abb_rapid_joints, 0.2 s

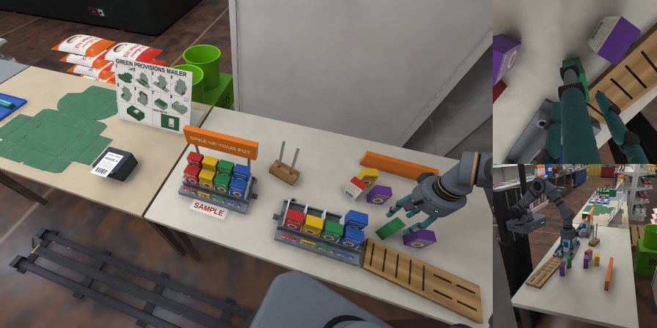R joints 59 -67 39 103 -11 44 -4, 518 -87 112, 0 0 -100, 0 -100 0, 62. Torso joints 792. Base. Camera 2 207 817, 50 31 -81, 52 -85 0
MoveAbsJ [59.4,-66.7,39.4,102.6,-11.5,44.0,-4.4], vmax, fine, tool0;
g_MoveTo 62.0;
Set_torso [792.4];
Set_base [0.0,0.0,0.0];

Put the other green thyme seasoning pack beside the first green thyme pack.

MoveAbsJ [60.0,-67.5,41.9,103.4,-10.4,40.1,-2.0], vmax, fine, tool0;
Set_base [0.1,-0.1,0.0];
